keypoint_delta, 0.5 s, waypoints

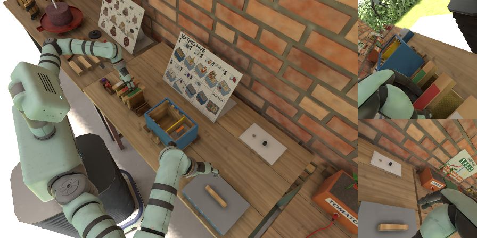R 79 814 280, 0 100 0, 100 0 8, 81, tips 13 -10 103, 18 89 104, 3 90 105. L -267 961 804, -1 100 -1, -68 0 73, 22, tips 13 -23 105, 18 -57 105, 3 -57 105. Base. Camera 1071, 0 85 53, 100 0 0

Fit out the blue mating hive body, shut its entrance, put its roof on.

R500500500 L499499500515501485489501513t500485498i501505500m500507500
